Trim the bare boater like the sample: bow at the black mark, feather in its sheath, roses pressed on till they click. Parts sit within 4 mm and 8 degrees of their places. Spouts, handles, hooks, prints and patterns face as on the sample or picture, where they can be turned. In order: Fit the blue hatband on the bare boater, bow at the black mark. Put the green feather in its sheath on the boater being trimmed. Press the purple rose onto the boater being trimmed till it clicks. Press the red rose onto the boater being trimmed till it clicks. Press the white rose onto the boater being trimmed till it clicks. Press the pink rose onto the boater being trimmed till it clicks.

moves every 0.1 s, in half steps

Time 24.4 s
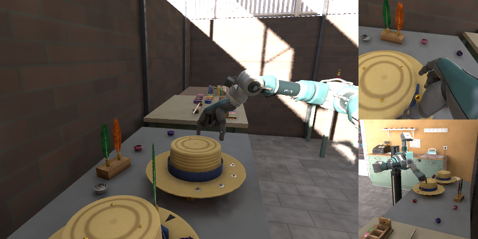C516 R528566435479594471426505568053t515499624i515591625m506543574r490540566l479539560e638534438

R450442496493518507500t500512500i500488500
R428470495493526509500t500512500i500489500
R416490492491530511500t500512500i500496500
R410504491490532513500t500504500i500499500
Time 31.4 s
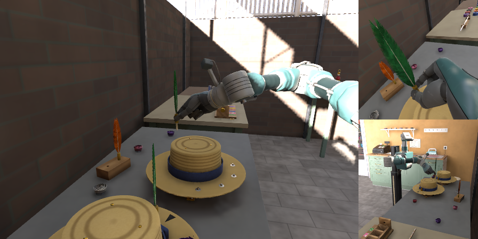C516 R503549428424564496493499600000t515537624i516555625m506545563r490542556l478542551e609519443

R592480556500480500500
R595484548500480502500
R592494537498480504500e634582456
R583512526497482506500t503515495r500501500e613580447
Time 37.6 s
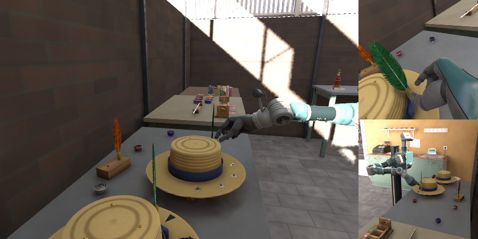C516 R540573442425561475470503595007t516531624i516563626m507543567r490541559l478540554e666546420

R510490501m500500503l501499504
Rm500500502r500499505l501499504
Rm500500502r500500502
Rm500500502r500500502
Rm500500502
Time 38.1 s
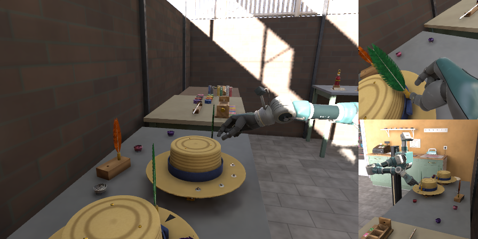C516 R541572442425561475470503595008t515530624i516563626m507543571r490540566l479539559e667546419

Rm500500502
R498500498m500500502
Rm500500502
hold
Rm499501501
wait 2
Rt500499500i499502500m500500501
Rt500490502i500513502m500501512
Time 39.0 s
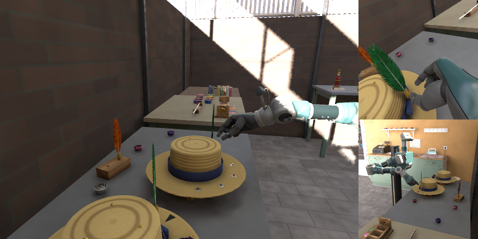C516 R541572442425561475470503595008t515530624i516563626m506544574r490540566l479539559e667546419

Rt500475502i501527502m499513534
Rt500465499i504534499m499543546
Rt500468497i508528497m499557536
Rm501543515
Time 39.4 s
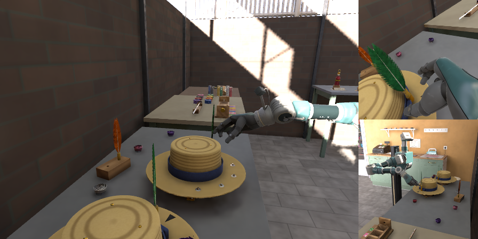C516 R541572442425561475470503595080t515496625i520599626m505582624r490540566l479539559e667546419

Rm502524501
hold
hold
Ri500501500m500502500
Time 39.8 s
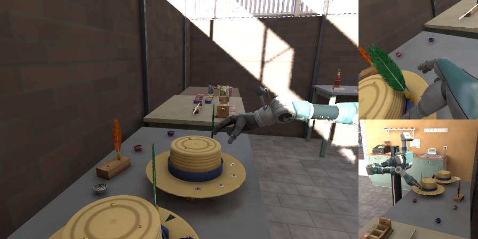C516 R541572442425561475470503595096t515488623i523605624m507606625r490540566l479539559e667546419

hold
hold
hold
B500497500
B499491500
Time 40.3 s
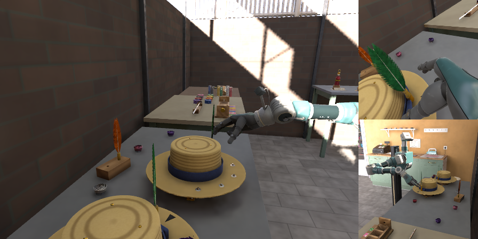C516 R541572442425561475470503595096t515488623i523605624m506607625r490540566l479539559e667546419

B499485500
B498479500
B498474500
B498469500
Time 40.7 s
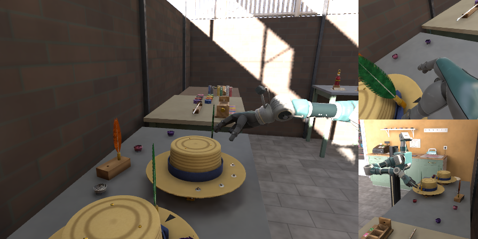C516 R545572450425561475470503595096t515488623i523605625m506607625r490540566l479539559e670546427

B497465500
R498500498 B497461500
B496457500
B497454500
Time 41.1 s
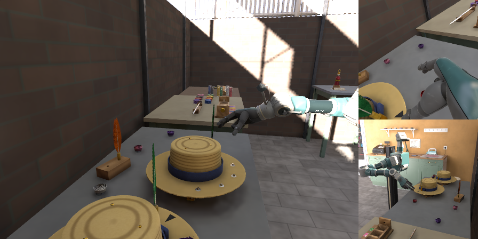C516 R551572465425561475470503595096t515488623i523605625m506607625r490540566l479539559e677546442

B496452500
B496451500
B496450500
B496450500
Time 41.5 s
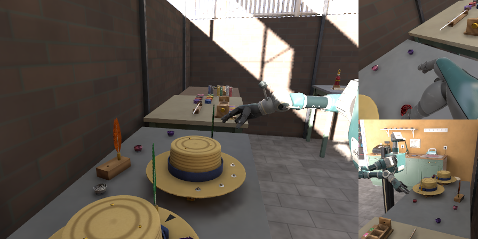C516 R560572485425561475470503595096t515488623i523605625m506607625r490540566l479539559e685546461

B496450500
B497451500
B497453500
B497456500
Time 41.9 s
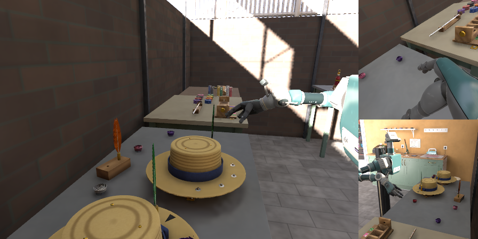C516 R568572505425561475470503595096t515488623i523605625m506607625r490540566l479539559e693546481

B497459500
B497463500
B497467500
B497471500
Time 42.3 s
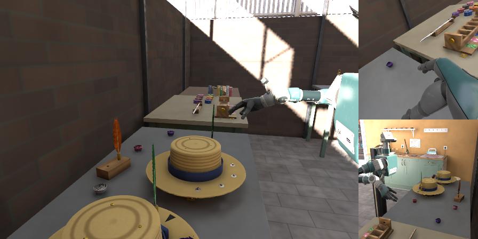C516 R574572520425561475470503595096t515488623i523605625m506607625r490540566l479539559e700546496

B498476500
B499482500
B499488500
B499494500
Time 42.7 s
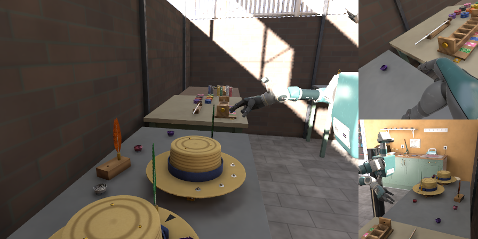C516 R578572527425561475470503595096t515488623i523605625m506607625r490540566l479539559e703546504

hold
hold
hold
hold
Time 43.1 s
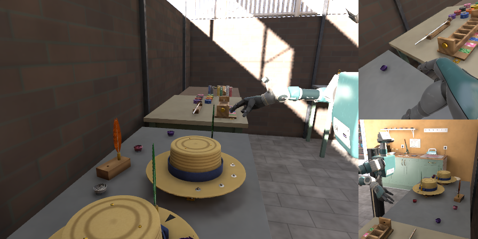C516 R578572527425561475470502595096t515488623i523605625m506607625r490540566l479539559e703546504

hold
R500500498
hold
hold
R486502500500498498500t500510501i500494501m500494500
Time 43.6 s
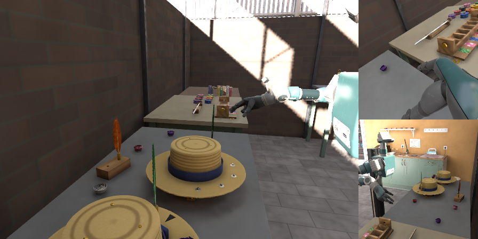C516 R578572527425561475470503595096t515488623i523605625m506607625r490540566l479539559e703546504

R469504504502498496500t500516501i500488501m500489500
R444506511503496492500t500515501i500489500m500488500
R424510515503492488500t500512500m500488500
R405514519506490485500i500493499m500488500
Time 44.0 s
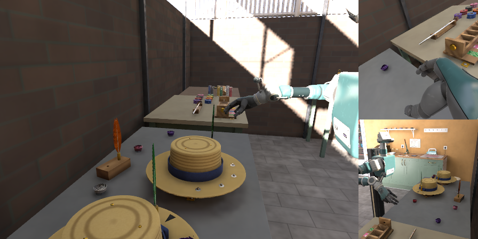C516 R568574530429565473467503594072t515505624i523592626m506593625r490540566l479539559e692541514

R395514519508492483500t500507500i500490500m500489500
R391512519508492485500t500505500i500498500m500499500
R391512517506490485500t500512499i500498500m500499499r500500498l500501499
R393512517506490485500t500501500i500497500m500497500r499500500l500500501e374452529
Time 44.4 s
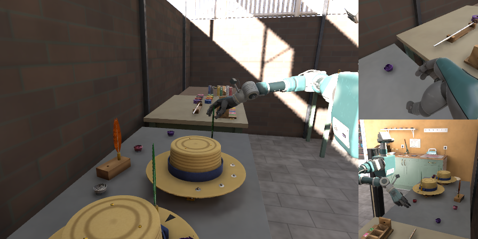C516 R545578535440575472460503592057t515514624i523586625m506585625r490540566l479539559e666530526

R393510517508490485500t500503500i500495500m500495500l500501500e369454518
R393508515510490485500t500496501m500497501r500500501l500500501e368456506
R394512513510492483500t500497500e368460494
R392512513510492483500
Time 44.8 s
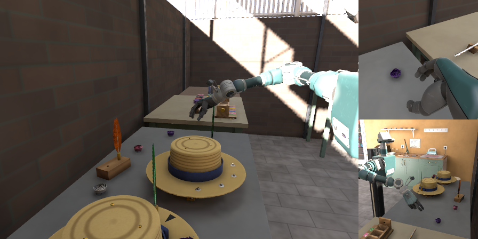C516 R522581539452583472454503589052t515514625i523581625m506581626r490540566l478539560e638520528

R394514511512490483500
R396516509514490484500
R400518508514490482500
R417520504514490482500
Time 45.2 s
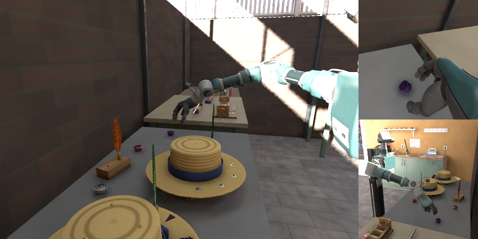C516 R500585542465591477447501585054t515512624i523581625m506581626r490540566l478539560e609519520

R439522503512490483500
R469518502509492489500
R490514499507494493500
R500506498
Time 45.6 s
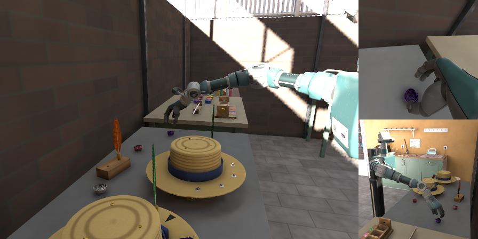C516 R491590542476595481442501581054t515512624i523581625m506581626r490540566l478539560e597523513

R500500496502500500500
R502498498
hold
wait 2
R504498497
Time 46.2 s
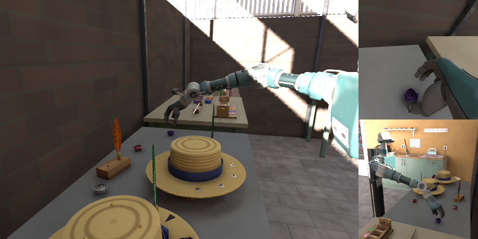C516 R491590543476595482442500581054t515512624i523581625m506581626r490540566l478539560e597523513

R504496497
R504496497
hold
hold
hold
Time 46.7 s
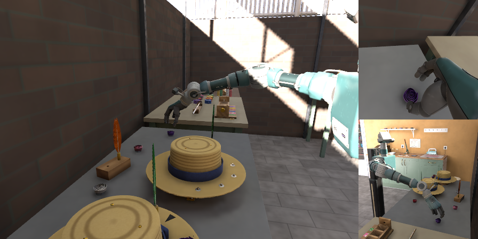C516 R491590543476595482442500581054t515512624i523581625m506581626r490540566l478539560e597523513

R503508494t500502500m500499499
R503522494t501507500i500497500m500496499r500500499l500500499
R503536494t500502500i500499500m500499500r500499500l501500500
R504542497t500506500i500496500m500497500r500500499l501500499
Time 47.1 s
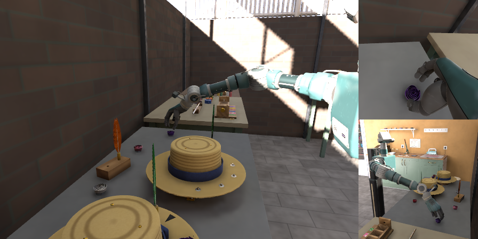C516 R491594542476595482442500581047t515516624i523579625m506578625r490540566l479539559e596525513

R502536496t500499500i500499500m500500501r500500501l500500501
R502528496
R502518496m500501500
R502514496t500502500i500497500m500496500
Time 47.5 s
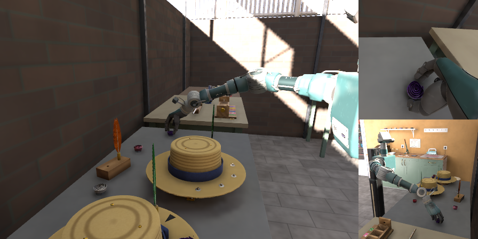C516 R492601542476595482442500581047t515516624i523578625m506578626r490540567l478539560e595528512

R502510496t500509500i500491500m500491500
Rt500512500i500488500m500488500
R502500496t500511500i500488500m500489500
Rt500503499i500500499m500499498r500500499l501500499
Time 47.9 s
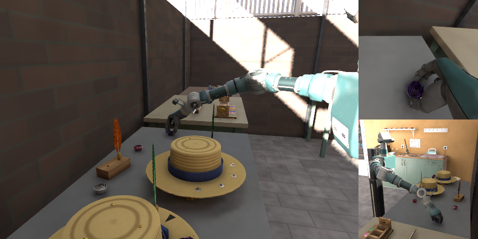C516 R492602542476595482442500581034t515520625i524569626m506570627r490540567l478539560e595529512

Rt501509498i500499499m500498498r500500497l501500498
Rt501515496i499497498m500496497l501500497
R502496498i499495499m500494498r500500497
R502484496t500514497i499492498m500491498r500500497l501500497
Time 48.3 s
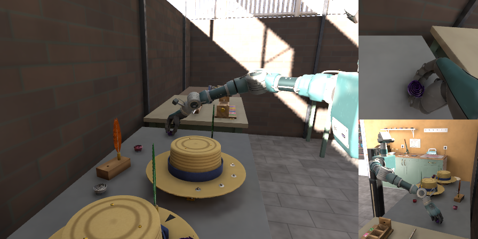C516 R492602542476595482442500581032t516524624i523571625m507571625r490540563l479539557e595529512

R502468496r500500497
R505452489r500500497l500500498
R512442481m499493498r500500497l500500498e515460508
R522442466500502500500e527450511
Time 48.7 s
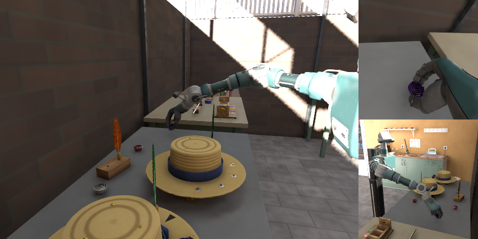C516 R493592540476595482442500581029t515525624i523569625m506569625r490540559l479539554e598523514

R534450450500504498500t501512497r500501497l500501498e540464519
R546458433e549472524
R554462420500502498500t501512497i500493499m500493498l500501498e552472522
R559466413500502498500
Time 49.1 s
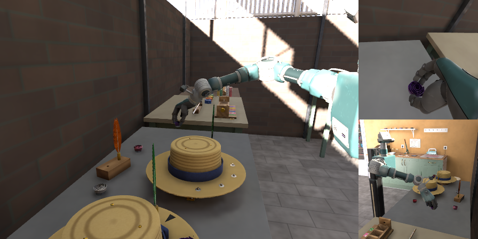C516 R503584525476596483444500583027t515526624i524568625m506568625r490541557l479540552e608515519

R561470411500504498500r499501499l500501499
R562472409
R562474409500502498500
R562476409500502496500r500502499l500501500
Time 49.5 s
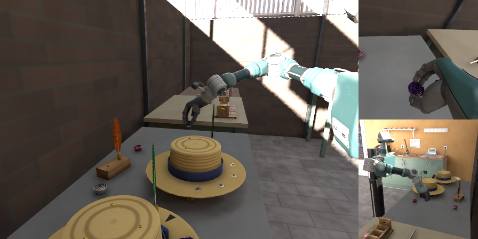C516 R516578507476596485446500584026t515526623i524567625m506567625r490542556l478541551e616510521

R562476409500502496500
R560478407500502496500e508478497
R558480404498502498500e499476492
R556484402498502498500e489476489
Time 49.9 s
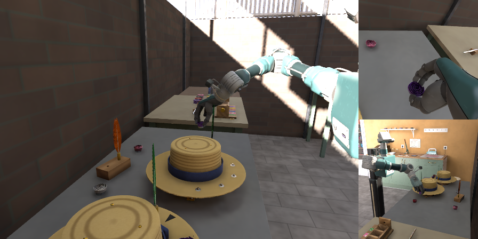C516 R529573487476596485447500585026t515526623i524567625m506567625r490543556l478542551e619506521

R553486400498502498500
R549488397
R545490397500502498500
R541496394
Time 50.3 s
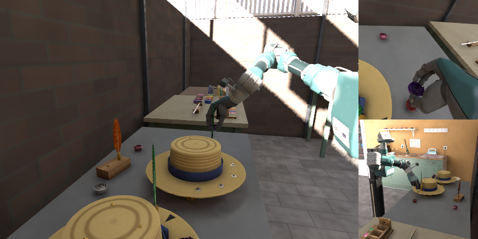C516 R539571466477596486449500586026t515526623i524567625m506567625r490543556l478542551e612501516

R537500392
R531506391498498500500e426478443
R526510390498498502500e422482432
R521514392e419486422
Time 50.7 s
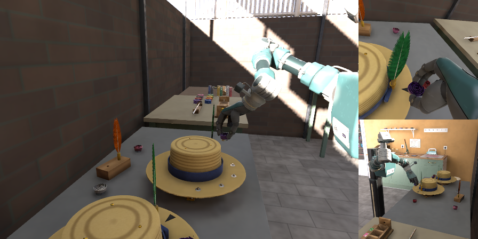C516 R545572444476596485449500586026t515526623i524567625m506567625r490543556l478542551e595496503

R521516396498498502500e424484412
R517516409e437490420
R515516427500500502500
R510518453
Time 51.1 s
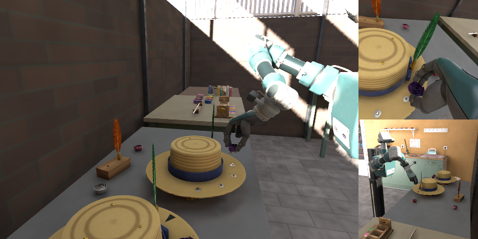C516 R548575426474595485448500586026t515526623i524567625m506567625r490543556l478542551e581494486

R506516470t502511498
R504508486
hold
hold
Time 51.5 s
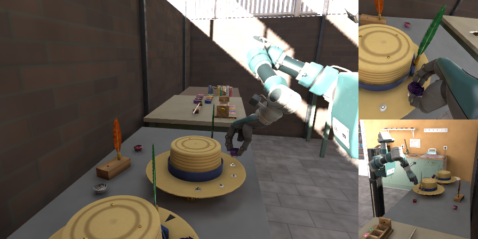C516 R549577424474595485448500586026t516526624i524567625m506567625r490543556l478542551e578495482

R500500498
hold
hold
R500500498
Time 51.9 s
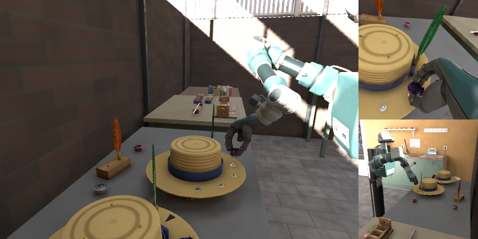C516 R549577424474595485448500586026t516526624i524567625m506567625r490543556l478542551e578495482

R498502498
hold
hold
hold
R502506498500496502500t500518495i499491498m500492497
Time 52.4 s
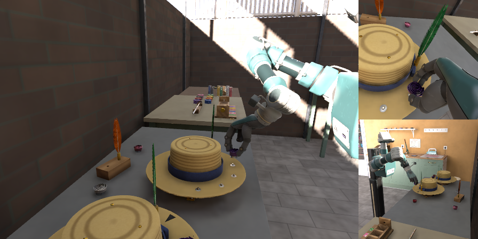C516 R548578424474595484448500585026t517526624i524567625m506567625r490543556l478542551e578496482

R502512498500494504500t500521493i498490497m499490496
R500520500500492504500t501523493i498488497m499488496
R498524500500492504500
R500522498
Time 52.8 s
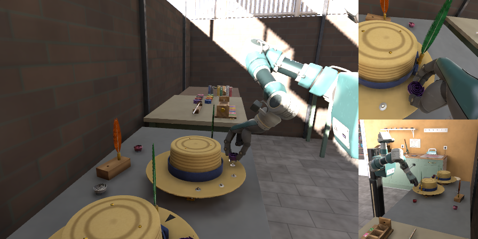C516 R548582424473595482443499582026t516526624i523567625m506567625r490543556l478542551e577498483

R502518498
R502516498
R500514498
R500514498
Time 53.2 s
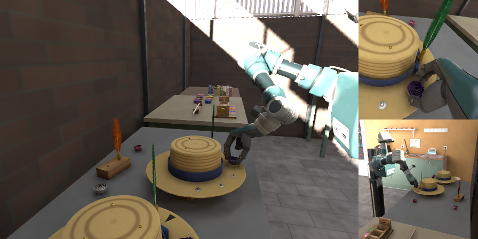C516 R548585425472595482444499583028t516525624i523568626m506568626r490543556l478542551e576501482

R500514496
R502516496
R502518496
hold
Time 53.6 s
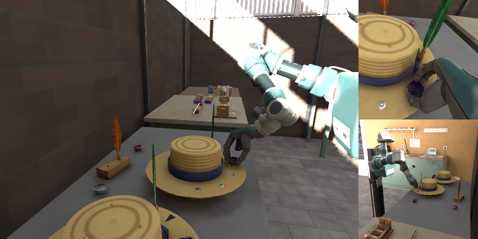C516 R548586425472594483444498582030t517523624i524569626m506569625r490543556l478542551e575502482

hold
R500510496
R502502496
R503498494
R503494494
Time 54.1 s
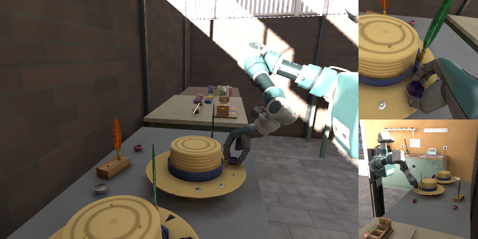C516 R548586425473595483444499583032t516522625i524570626m505569626r490543556l478542551e576501482

R502492496
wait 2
R502496496t501514497i499492498m500492498
R502498496t501500500i500499500m500499500
Rt500499500i500501500m500501500
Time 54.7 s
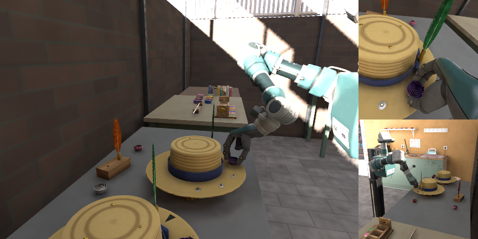C516 R548585425473595483444499583034t516521625i524571626m505570626r490543556l478542551e575501482

Rt500499500i500501500m500501500
Rt500498500i500502500m500502500
R500498496t500499500i500499500m500500499
R500486496500498500500t500495500i499506499m501505499r500499502l500499501
R500472498t499492500i499509499m501511499r500498504l501498503
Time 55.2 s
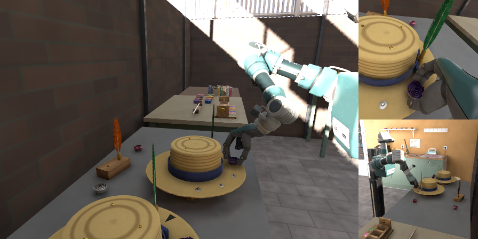C516 R548584424473595482443499582041t516518625i524574626m505574626r490543556l478542551e576500483

R502460502500494498500t499494499m501510499r500497505l501498506
R501456506503490494500i500504500m501504500r500499506l500499504
R504460521505486489500l500500502
R504466535506480483500r500500504l500500502
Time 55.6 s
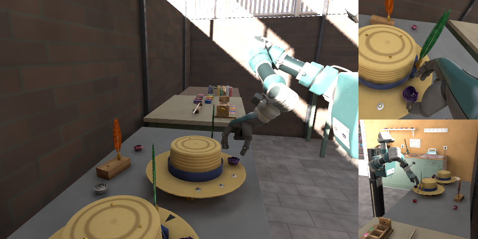C516 R548577426477596482439500579055t515512624i524582626m506583625r490540562l478540556e582494488

R506472549507476477500i500499500m500499500r500500502e567478563
R505478555509474475500r500500502
R501488559511472479500l501500501
R495498558510468483500
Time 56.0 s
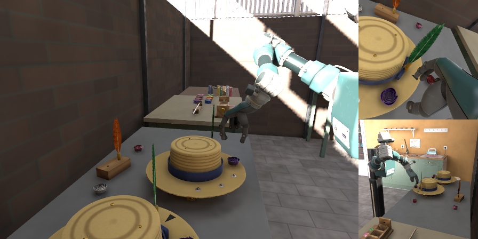C516 R550571438498599486425508565054t515512624i524581626m506582625r490540566l478540558e596492501

R491512555509464491500
R487522553506462497500l500499501
R485530553504462500500
R484532550504462502500
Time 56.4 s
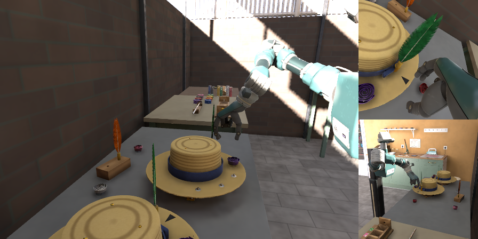C516 R547576451505599490410509543054t515512624i524581626m506582625r490540566l479539559e607498513

R488530549503462504500e554532539
R490526549503462506500e558528535
R494524550505464507500e560534536
R496524550505464507500e558546533
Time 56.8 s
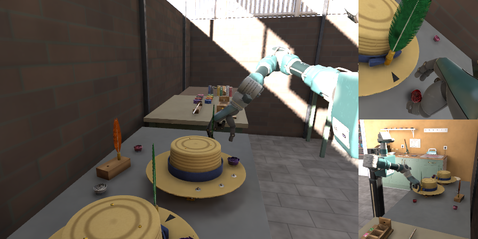C516 R545582462504600494401505516054t515512624i524581626m506582625r490540566l478539559e619505520

R496524546505462507500e557550531
R499524540505464505500e546542522
R501524528505468505500e536536517
R500522518505474505500e525530511
